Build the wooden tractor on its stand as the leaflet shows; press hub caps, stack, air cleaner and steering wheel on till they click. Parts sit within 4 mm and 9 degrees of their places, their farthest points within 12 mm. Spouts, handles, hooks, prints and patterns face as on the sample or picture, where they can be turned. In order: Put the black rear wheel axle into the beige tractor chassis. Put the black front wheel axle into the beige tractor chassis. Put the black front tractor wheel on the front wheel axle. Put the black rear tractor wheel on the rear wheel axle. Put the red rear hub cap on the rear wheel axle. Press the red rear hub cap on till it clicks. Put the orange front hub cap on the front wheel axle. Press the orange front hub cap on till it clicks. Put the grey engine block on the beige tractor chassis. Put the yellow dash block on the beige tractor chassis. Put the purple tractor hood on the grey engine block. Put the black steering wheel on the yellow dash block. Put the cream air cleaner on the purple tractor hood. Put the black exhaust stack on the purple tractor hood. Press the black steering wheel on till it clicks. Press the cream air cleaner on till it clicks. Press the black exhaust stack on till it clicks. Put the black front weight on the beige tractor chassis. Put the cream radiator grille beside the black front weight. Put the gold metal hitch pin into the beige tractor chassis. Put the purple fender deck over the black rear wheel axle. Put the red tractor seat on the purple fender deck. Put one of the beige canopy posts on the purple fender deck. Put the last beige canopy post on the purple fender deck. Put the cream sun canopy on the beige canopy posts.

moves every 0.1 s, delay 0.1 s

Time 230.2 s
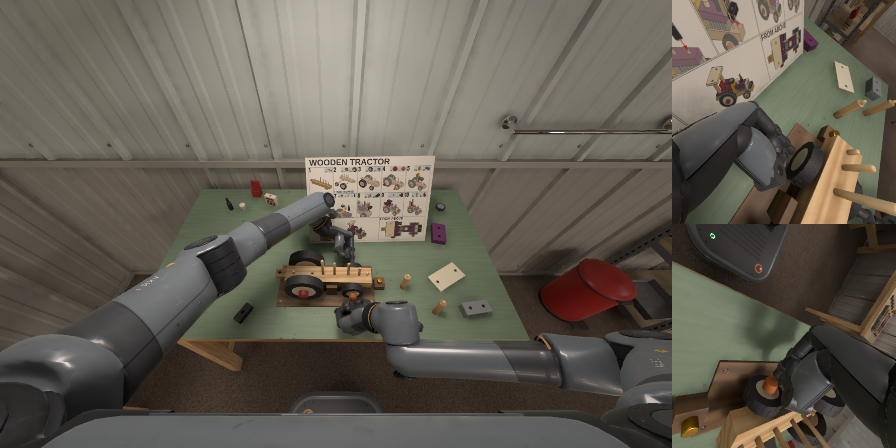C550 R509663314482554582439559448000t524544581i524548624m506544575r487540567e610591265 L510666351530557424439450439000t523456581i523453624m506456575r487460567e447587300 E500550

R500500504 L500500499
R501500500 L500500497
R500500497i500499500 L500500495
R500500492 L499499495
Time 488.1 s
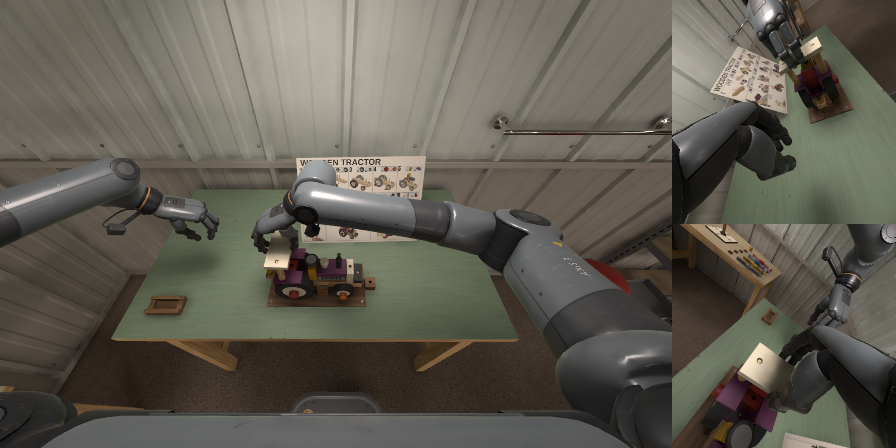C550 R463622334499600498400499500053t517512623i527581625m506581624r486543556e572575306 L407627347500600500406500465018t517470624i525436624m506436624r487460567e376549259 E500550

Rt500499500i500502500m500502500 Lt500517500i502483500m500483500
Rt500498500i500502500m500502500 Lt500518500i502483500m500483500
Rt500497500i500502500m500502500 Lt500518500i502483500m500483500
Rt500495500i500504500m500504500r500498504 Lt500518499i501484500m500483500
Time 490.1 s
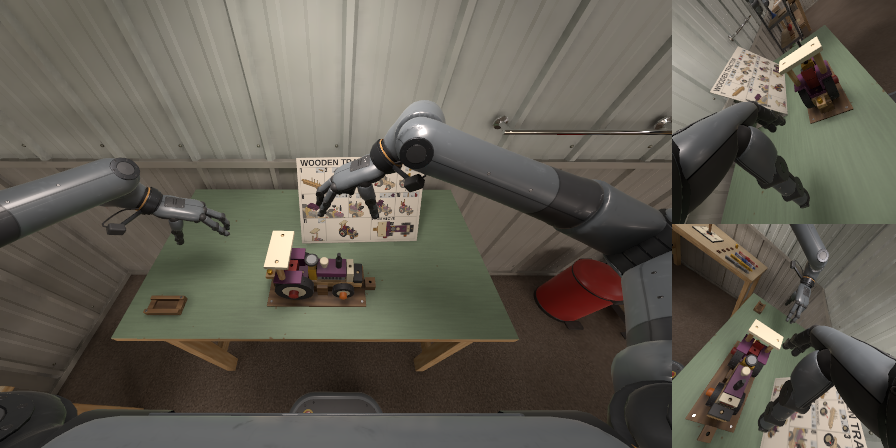C550 R508595340499600500401499514096t517487622i529606623m506607625r487540566e607561291 L407627347500600500406500465096t517513622i529394624m506393625r487460567e376549259 E500550

R550522506500504500500
R550523506500504499500
R549523505499504499500e517492474
R549523505500504499500
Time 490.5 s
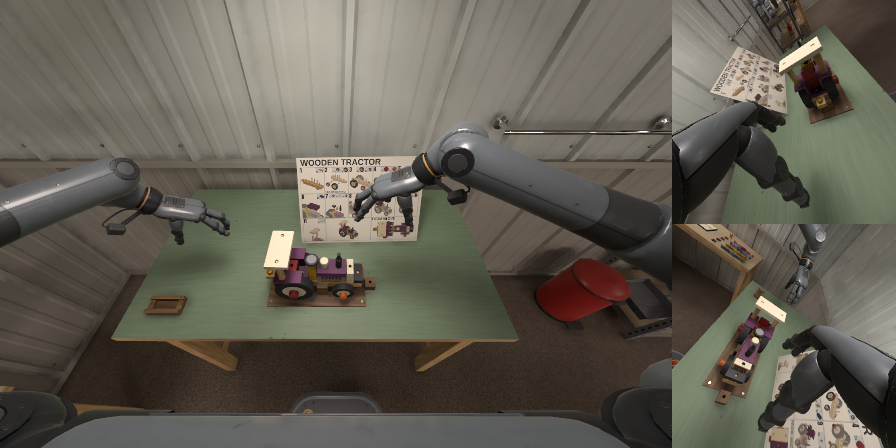C550 R532605343499600500402499520096t517487622i529606623m506607625r487540566e619559275 L407627347500600500406500465096t517513622i529394624m506393625r487460567e376549259 E500550

R550523506500504499500
R550523506500504500500
R550524506500504500500
R550523506500504499500
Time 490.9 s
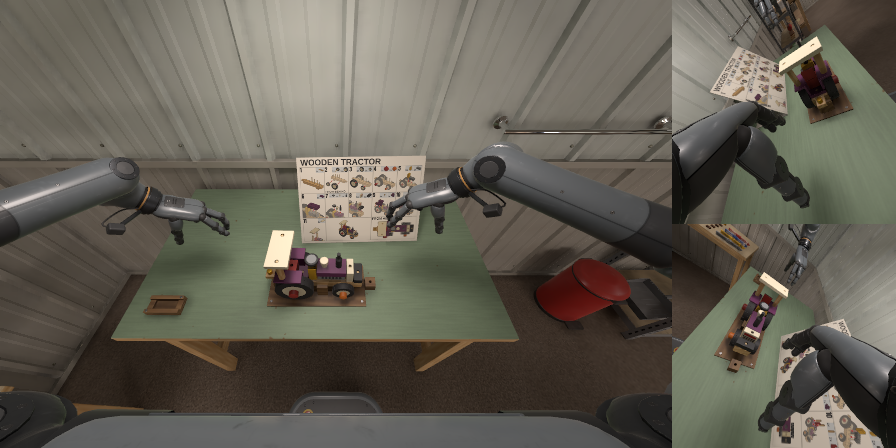C550 R551614345499600500403499525096t517487622i529606623m506607625r487540566e623557267 L407627347500600500406500465096t517513622i529394624m506393625r487460567e376548259 E500550

R549523506500504499500
R544520505500504499500
R537517504500503499500e502499494
R526512503500502499500e501498497
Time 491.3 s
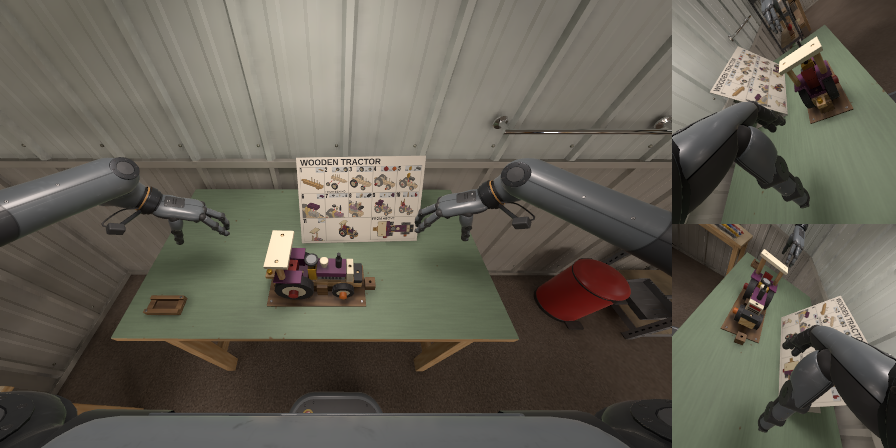C550 R573624348500600500405500532096t517487622i529606623m506607625r487540566e625557261 L407627347500600500406500465096t517513622i529394624m506393625r487460567e376548259 E500550

R516508502
R507503501500501500500
hold
hold
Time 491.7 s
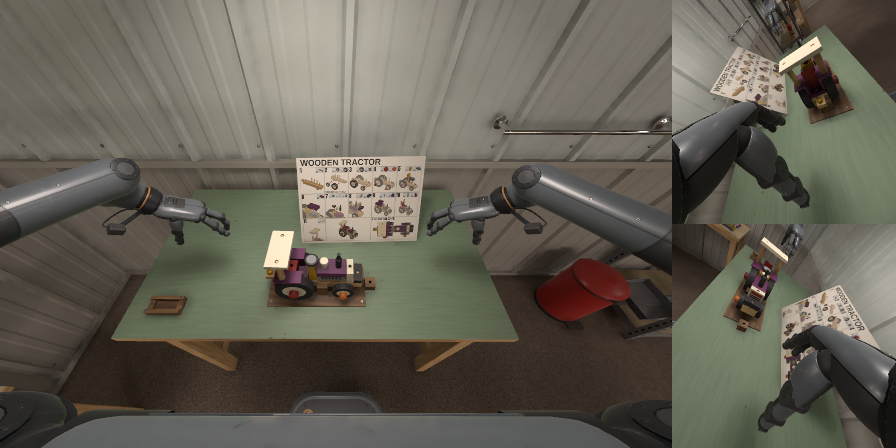C550 R579627349500600500406500533096t517487622i529606623m506607625r487540566e625558261 L407627347500600500406500465096t517513622i529394624m506393625r487460567e376549259 E500550

hold
hold
hold
hold
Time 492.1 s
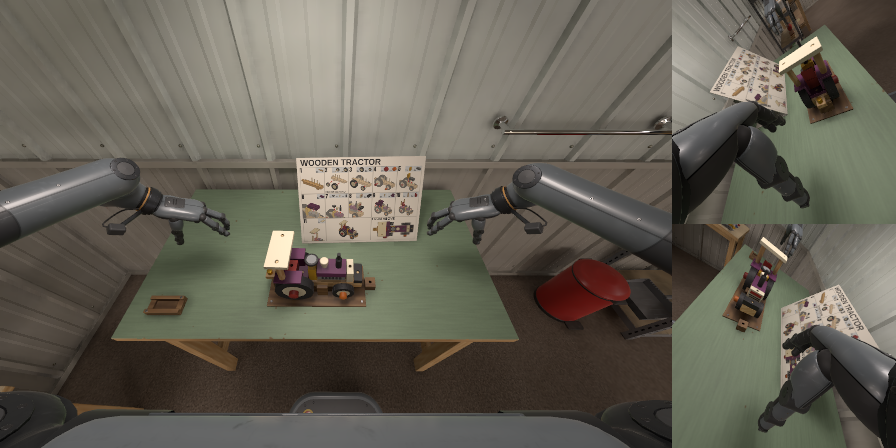C550 R579627349500600500406500533096t517487622i529606623m506607625r487540566e625557261 L407627347500600500406500465096t517513622i529394624m506393625r487460567e376549259 E500550

hold
hold
hold
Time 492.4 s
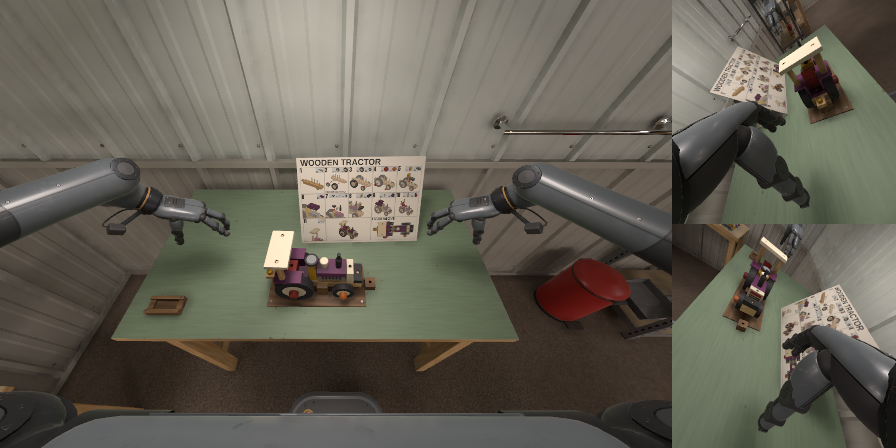C550 R579627349500600500406500533096t517487622i529606623m506607625r487540566e625557261 L407627347500600500406500465096t517513622i529394624m506393625r487460567e376549259 E500550

hold
hold
hold
hold
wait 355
done
